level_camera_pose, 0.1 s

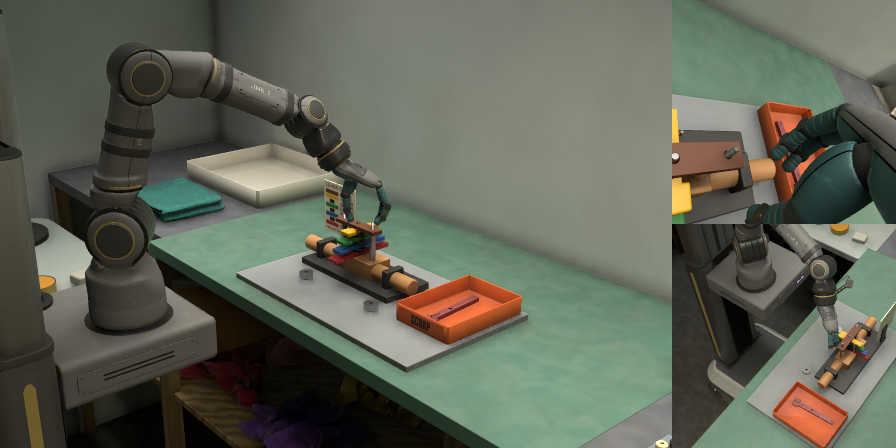R 47 549 1537, -1 100 0, 99 1 -16, 38, tips 12 14 104, 20 64 106, 5 65 105. Base. Camera 711, 0 34 94, 100 1 0
R512637634499600500599501484038t500500500i500500500m500500500 B500500500

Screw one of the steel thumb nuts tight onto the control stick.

R513647624500600500591500458038i499500500
